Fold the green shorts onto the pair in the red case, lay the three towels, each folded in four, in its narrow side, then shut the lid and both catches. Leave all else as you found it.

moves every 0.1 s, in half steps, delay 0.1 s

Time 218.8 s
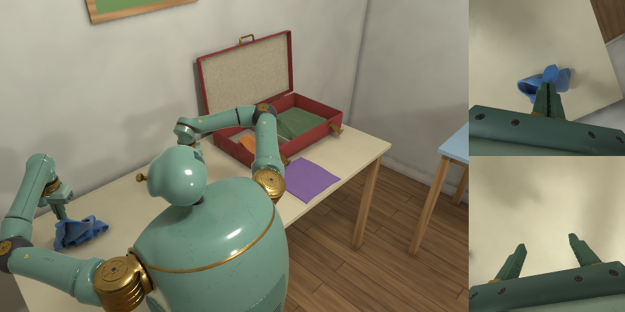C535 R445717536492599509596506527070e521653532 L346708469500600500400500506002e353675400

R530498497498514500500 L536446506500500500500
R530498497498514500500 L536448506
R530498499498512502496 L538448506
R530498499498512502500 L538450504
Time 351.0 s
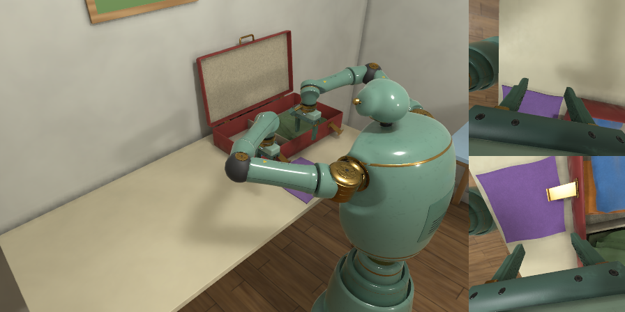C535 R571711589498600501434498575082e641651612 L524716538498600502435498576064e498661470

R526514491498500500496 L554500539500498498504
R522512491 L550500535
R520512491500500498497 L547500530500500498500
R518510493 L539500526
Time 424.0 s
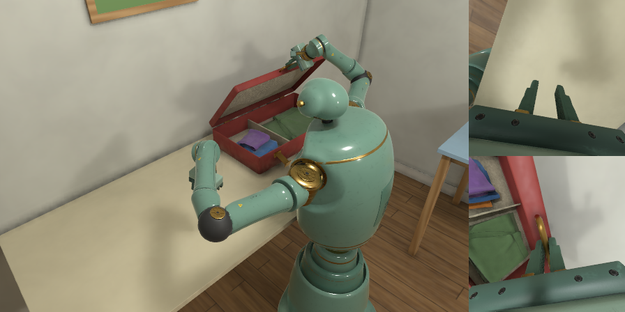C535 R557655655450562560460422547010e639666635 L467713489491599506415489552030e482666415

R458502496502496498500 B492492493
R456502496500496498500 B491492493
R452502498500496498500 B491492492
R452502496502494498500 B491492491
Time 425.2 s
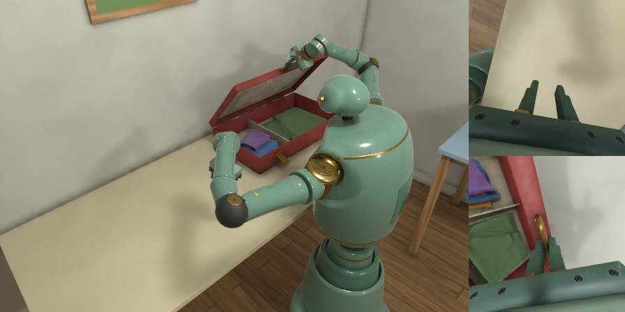C535 R556655655450562560460422547010e646654640 L484713501491599506420489559030e492666427

R440502493500494498500e454484504 B488489489
R440504493500494498500e452482502 B487489489
R438504493502494500500 B487489489
R438504493502494500500 B487489489
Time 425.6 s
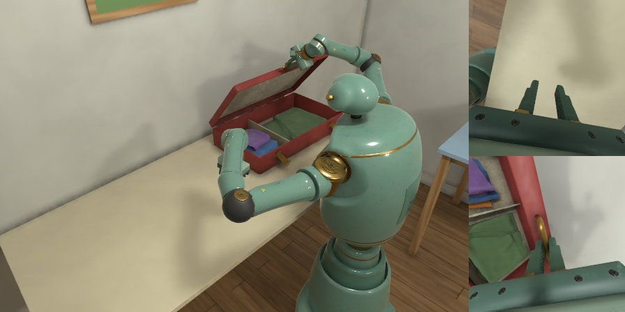C535 R556654655450563560459422547010e648649640 L491713506492599507422489561030e497666431

R438502493502494498500 B487488489
R438502493502494498500 B487488489
R438504495 B487489489
R440504495500494500500 B487489489
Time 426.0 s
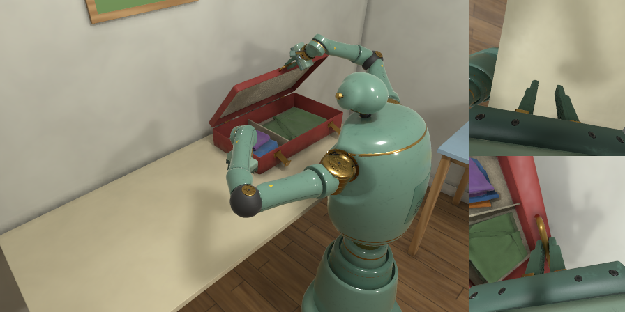C535 R556654655450562560459422547010e649646639 L499713511492599507424489564030e502666436

R438504493500494500500 B487489489
R440504493502494498500 B488489489
R440504493502494498500 B488489489
R440504495 B488490489
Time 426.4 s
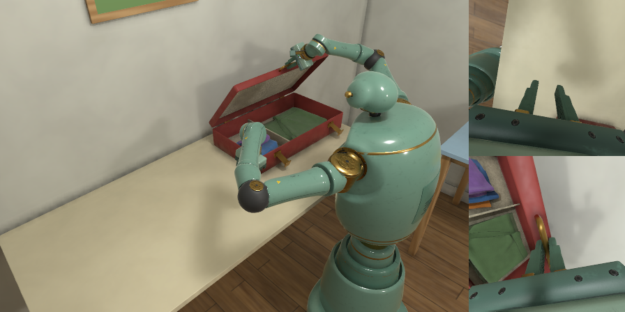C535 R556654655450562560459422547010e650645638 L506713516492599507426489567030e508666441

R442504495502494500500 B488490489
R442504495502494498500 B487489490
R444506495500494498500 B488489490
R446506495 B489490490
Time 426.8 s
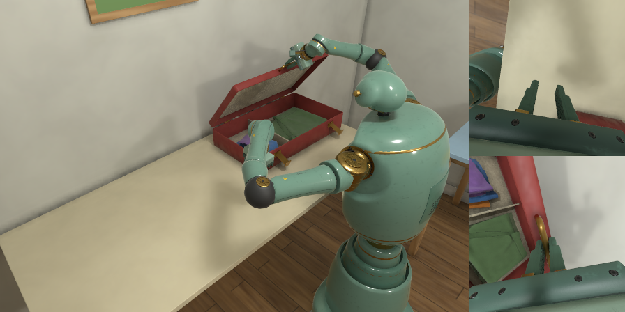C535 R556654655450562560459422547010e651644635 L514713520492599507428489569030e513666444

R448504497502496500500 B489491490
R448504495502494500500 B489491490
R448504497 B489491491
R452504498502496498500 B490491492
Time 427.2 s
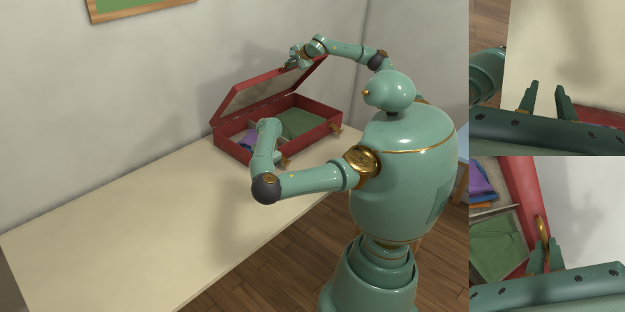C535 R556654655449562560459422547010e652643632 L521713524493599508431489571030e518666448

R454506496502496498500 B490491491
R456506498502496498500 B490492492
R458504500500496500500 B491492493
R458504498500496500500 B492492492
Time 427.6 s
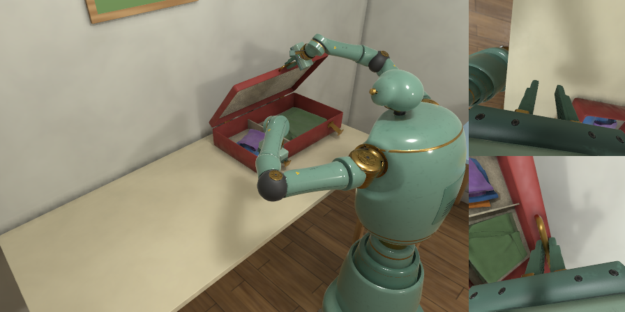C535 R556654655450562560459422547010e652643626 L528713527493599508433489573030e523666452

R462504498502496498500 B492493493
R466504500502496498500 B493494494
R468506500 B493494494
R470504501 B493494494
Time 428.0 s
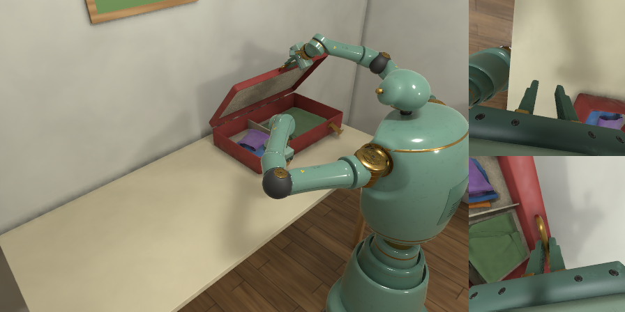C535 R555654655450563559459422547010e652644622 L533713529493599508434489575030e526666454

R474506501502498500500 B494495495
R476504503502496500500 B495496495
R478504503 B496496496
R482504505 B496496497
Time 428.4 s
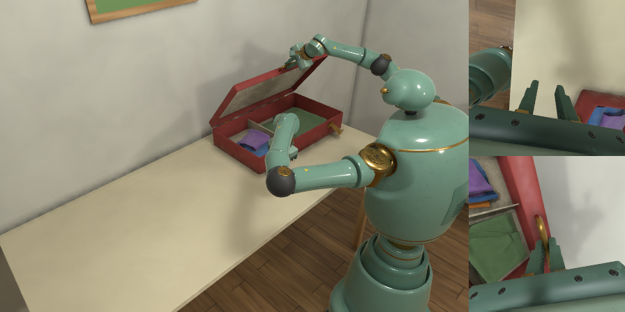C535 R555654655449562560459422547010e652644620 L537713530493599508435489575030e528666455

R484504505 B496497497
R486504505502498498500 B497498497
R490504505 B498498498
R494504506
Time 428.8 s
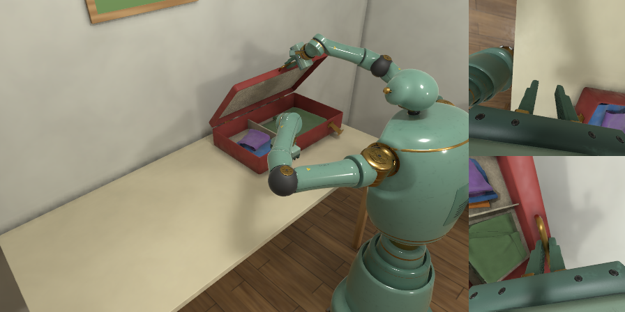C535 R555654655449562560459422547010e652644617 L539713531493599508436489576030e530666456

R496504506 B499499499
hold
hold
hold
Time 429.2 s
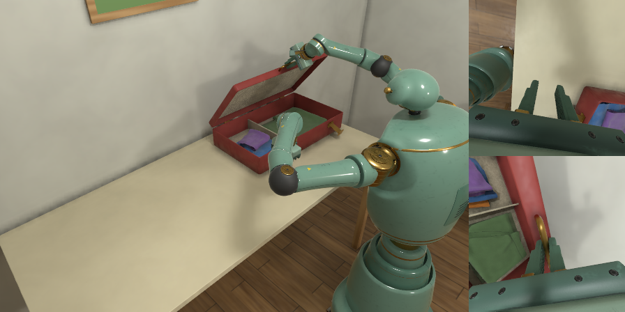C535 R555654655449562560459422547010e651644617 L540713532493599508436489576030e530666457

R506508494500500500500
R511514489500500502500
R515518485
R517522483
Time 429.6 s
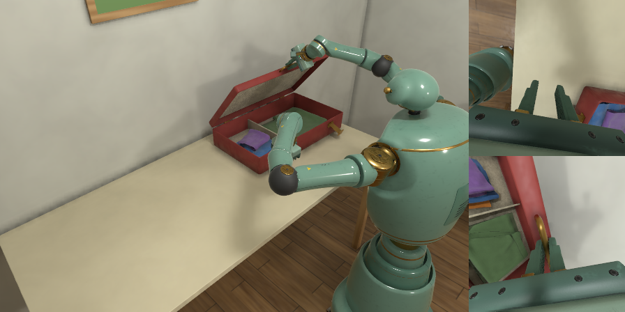C535 R557656654449562560460421547010e654645618 L540713532493599508436489576030e530666457

R517524481
R519526481502498500500
R519530479
R521532477
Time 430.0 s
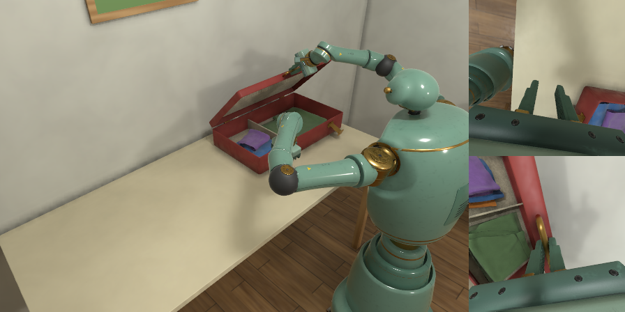C535 R560661649448561560461420546010e659646623 L540713532493599508436489576030e530666457

R521536477
R521538477502500500500e522496509
R521540477
R521542477
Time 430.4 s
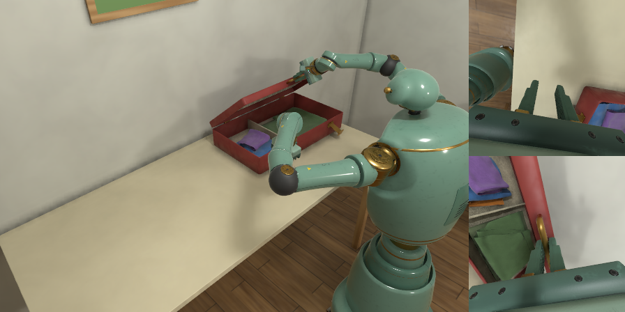C535 R565668644447559561462420545010e664647626 L540713532493599508436489576030e530666457

R521546475500500498500e512504507
R521548477502500500500e512494503
R519548479
R519550479
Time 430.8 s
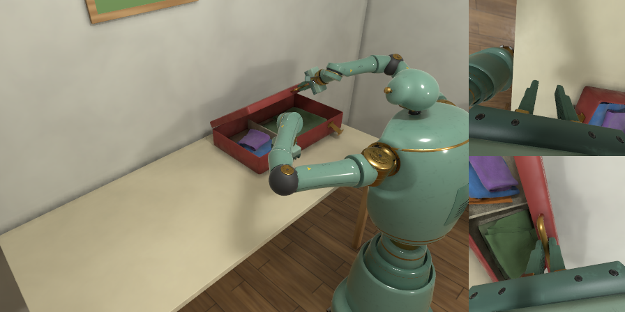C535 R570677638447558561462419545010e668647627 L540713532493599508436489576030e530666457

R517552479502500500500e504502502
R517552481e502494498
R515550483e500494498
R515550483502500500500e494496496
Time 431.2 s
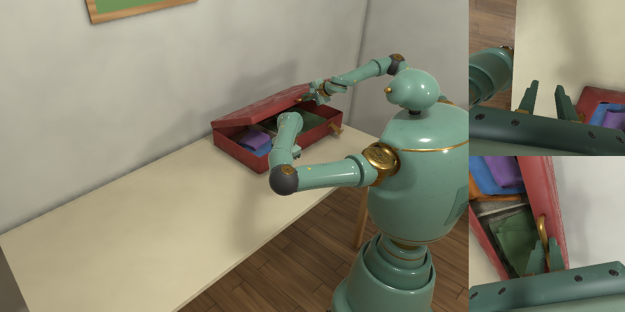C535 R574688633446557562463418544010e670647628 L540713532493599508436489576030e530666457

R513550485e490494494
R513552485e490492494
R511546489
R509546488502500500500
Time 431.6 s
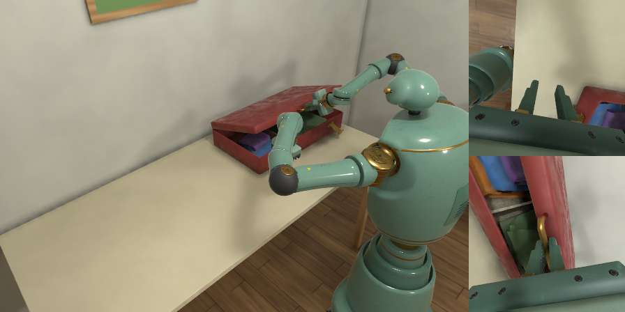C535 R577699629446556563464417543010e668646627 L540713532493599508436489576030e530666457

R508546490
R506544492e484506497
R504540492502500500500e475486483
R504536494e471478477
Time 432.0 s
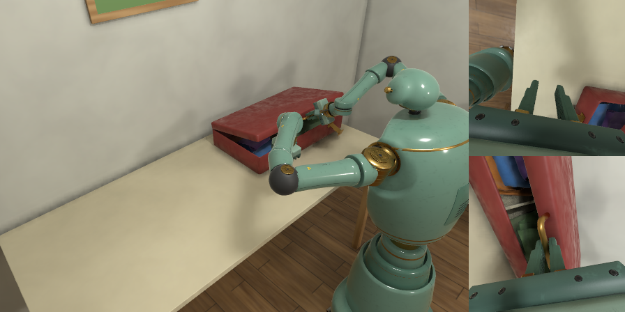C535 R579709627445555563464417542010e666649627 L540713532493599508436489576030e530666457

R502532494e471476475
R502530496500500500500e471474473
R502528496e473478475
R502522498e475486477
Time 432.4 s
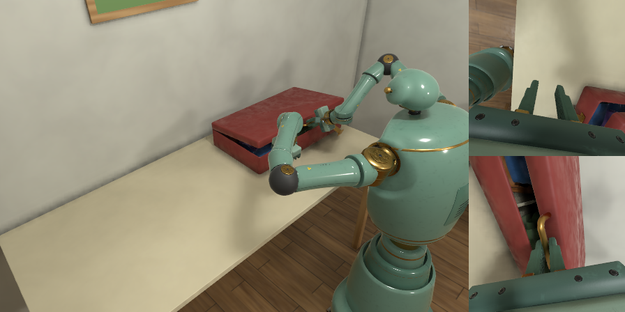C535 R580717626445554564465416541010e660644622 L540713532493599508436489576030e530666457

R500512498e483490483
Re494496494
hold
hold
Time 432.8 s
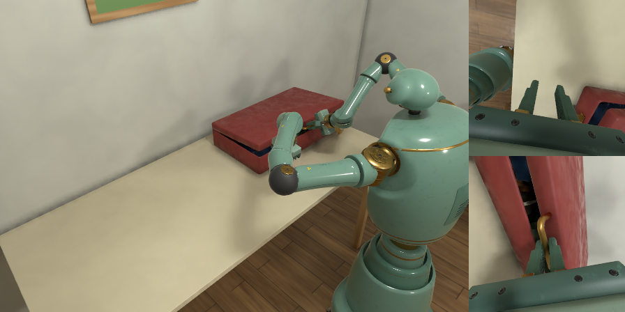C535 R581721625445554564465416541010e656642619 L540713532493599508436489576030e530666457

R498500500
R500504500
R500508500e490498492
R500510500e485494485
R500508498e489496489
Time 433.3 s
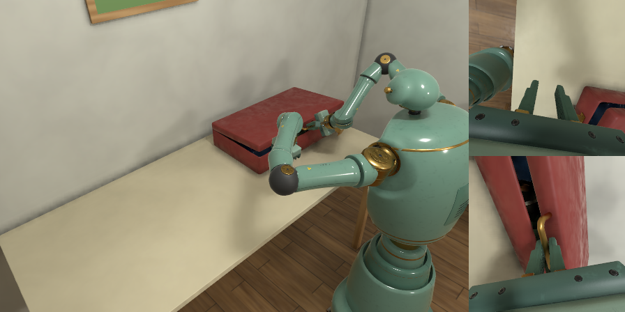C535 R581722625445554564465416541010e655642618 L540713532493599508436489576030e530666457

R500508498e490498492
R500510498e487496487
R500510500e487496487
R500508500e489498489
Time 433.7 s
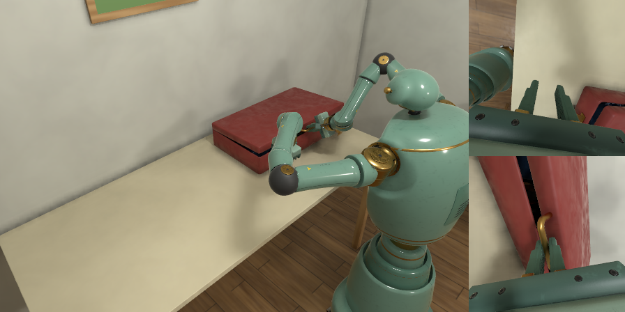C535 R581724625445554564465416541010e653641615 L540713532493599508436489576030e530666457

R500510500e487498487
R500510500e489500489
R500508500e489500489
R500508500e487496485
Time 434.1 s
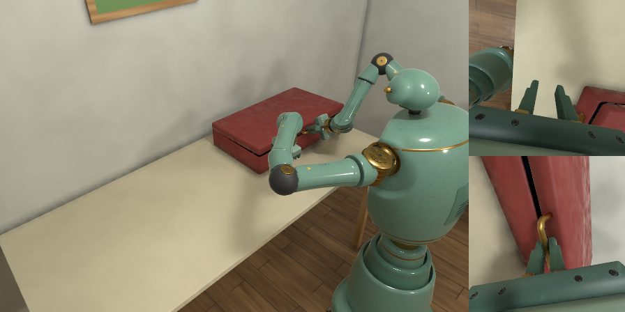C535 R581727625445554564465416541010e650640613 L540713532493599508436489576030e530666457

R500508500e487496485
R500510500e489500489
R500510500e489500489
R500510500e487502487
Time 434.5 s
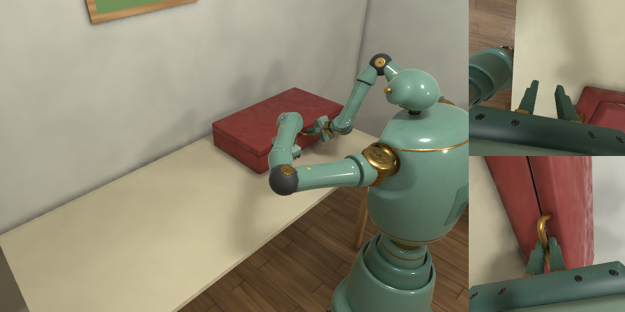C535 R581729625445554564465416541010e647640610 L540713532493599508436489576030e530666457

R500510500e487502487
R500500500500500500500e500500500
hold
hold
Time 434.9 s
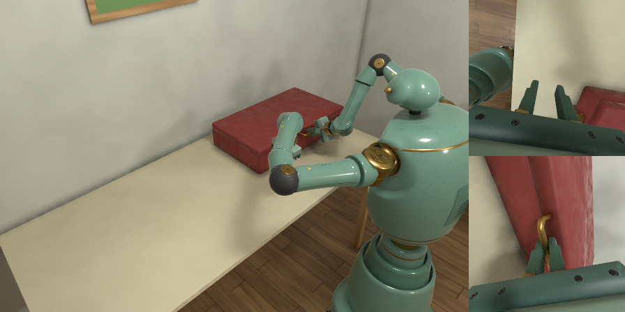C535 R581730625445554564465416541010e646639609 L540713532493599508436489576030e530666457

hold
hold
hold
L500500502500500500503
L503508518504500504500
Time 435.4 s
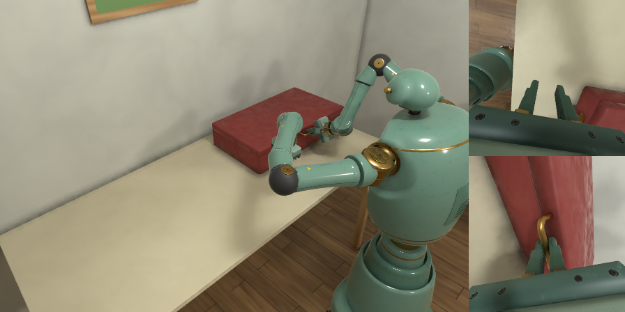C535 R581730625445554564465416541010e646639609 L540713532493599508436489576030e530666457

L508514534510500506503
L510518545512500509500
L510520551513500511503
L511524557515500513500
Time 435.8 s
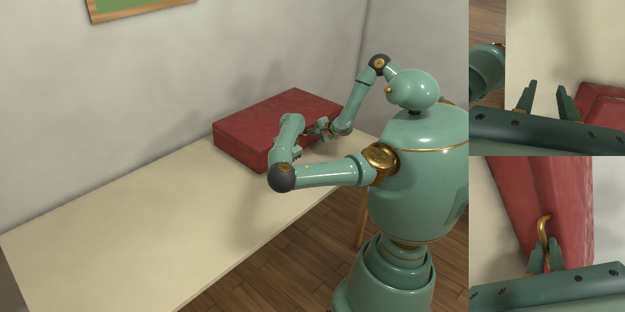C535 R581730625445554564465416541010e646639609 L541716538489599513437483575035e529667461

L513524559517498513505
L513526561519498515500
L515528561519500517504
L517526559521500517500
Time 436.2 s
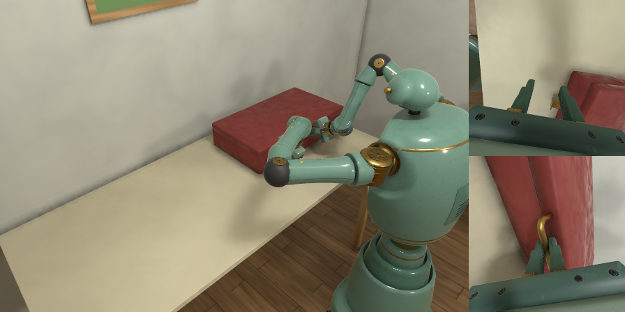C535 R581730625445554564465416541010e646639609 L543721551479595524438468572043e527669471

L517526555523500517504
L516526549523500519500
L518524543525500519500
L518522539527500521500
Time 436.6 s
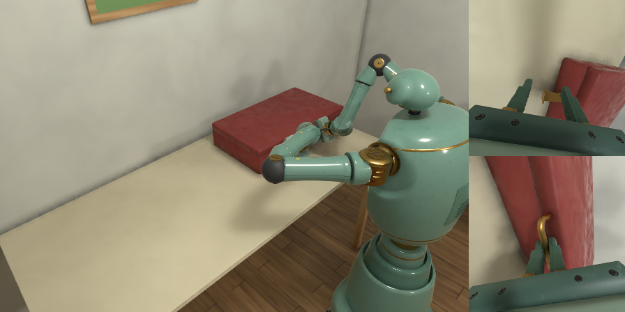C535 R581730625445554564465416541010e646639609 L546728563466586538444449565051e526674482

L518522537527500523504
L518520535527500523500
L516520531527500521500
L515516525527502521500e511540529
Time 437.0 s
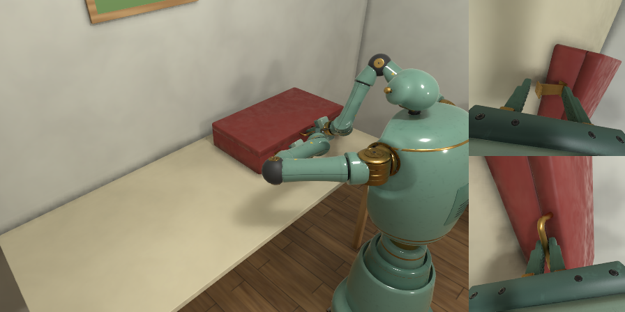C535 R581730625445554564465416541010e646639609 L550733572453570553454429553055e527683490

L513514521525502519503
L511512519521500517500
L509512514517500515500
L509510510515500513500
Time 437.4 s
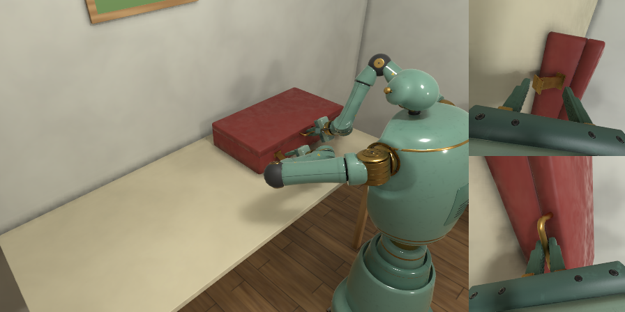C535 R581730625445554564465416541010e646639609 L553736577444552565466415539058e530692496

L508506506513500513500
hold
L502502500504500502500
hold
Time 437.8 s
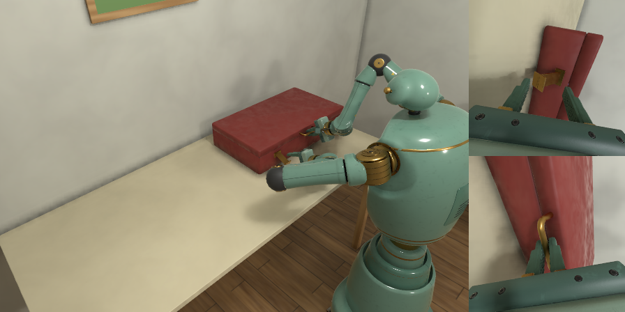C535 R581730625445554564465416541010e646639609 L554738579440541569473409532058e532698498

hold
hold
L498500504
L496504506
